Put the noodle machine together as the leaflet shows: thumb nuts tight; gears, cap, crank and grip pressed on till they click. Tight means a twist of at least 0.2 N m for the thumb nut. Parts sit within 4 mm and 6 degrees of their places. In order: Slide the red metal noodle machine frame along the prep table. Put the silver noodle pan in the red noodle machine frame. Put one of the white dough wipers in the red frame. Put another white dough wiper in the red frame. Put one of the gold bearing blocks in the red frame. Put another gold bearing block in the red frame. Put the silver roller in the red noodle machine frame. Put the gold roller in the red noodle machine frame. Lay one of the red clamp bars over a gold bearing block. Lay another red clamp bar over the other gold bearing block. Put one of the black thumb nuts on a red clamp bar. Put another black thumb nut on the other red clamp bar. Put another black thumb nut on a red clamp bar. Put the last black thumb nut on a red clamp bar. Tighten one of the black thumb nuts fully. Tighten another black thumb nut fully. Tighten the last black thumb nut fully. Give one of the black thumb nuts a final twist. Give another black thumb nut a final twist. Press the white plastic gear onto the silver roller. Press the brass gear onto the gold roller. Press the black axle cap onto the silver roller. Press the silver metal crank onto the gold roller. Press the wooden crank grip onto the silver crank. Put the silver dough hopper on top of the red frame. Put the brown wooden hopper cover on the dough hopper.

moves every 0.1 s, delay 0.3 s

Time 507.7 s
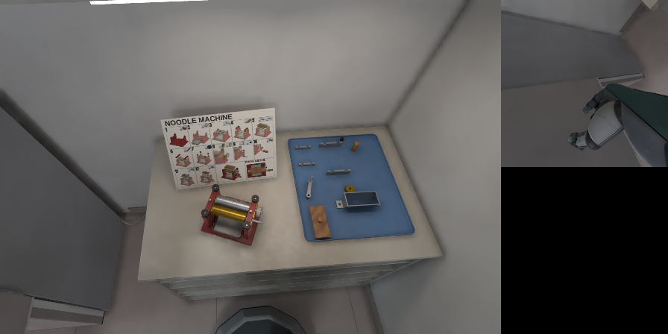C559 R370694238407467483463574556028t515517624i515577625m506543574e439604225

B523500500
B512500500
B503500498
B500500491
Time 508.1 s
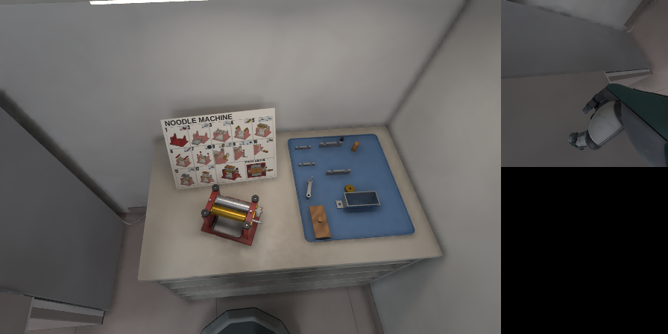C559 R353694236407467483463574556028t515517624i515577625m506543574e424604224

B500500482
B500500471
B500500462
B500500454
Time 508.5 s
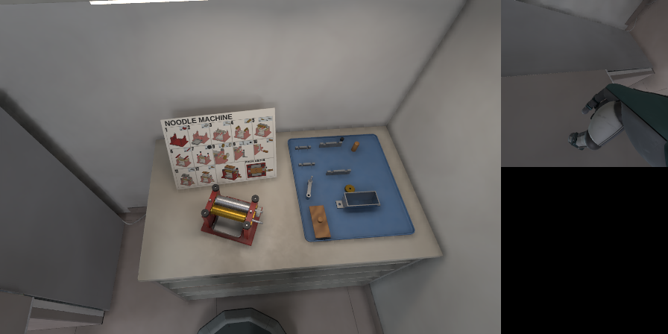C559 R353693238407467484464574557028t515517624i515577625m506543574e424604225

R500500501 B500500446
B499500438
B500500432
B500500427
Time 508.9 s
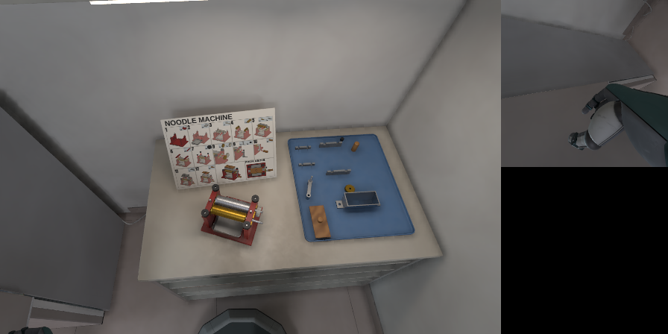C559 R357694254406467495471574560028t515517624i515577625m506543574e426604234

B500500422
R500500501 B500500418
B500500416
B500500415
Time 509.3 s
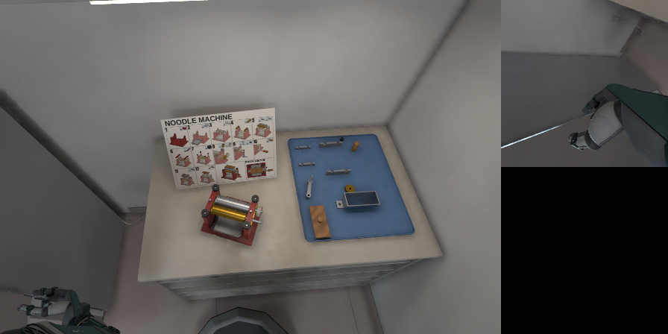C559 R368694281407467514484574565028t515517624i515577625m506543574e432604247

R501500500500500500500 B500500415
R501500500 B500500416
B500500418
B500500422
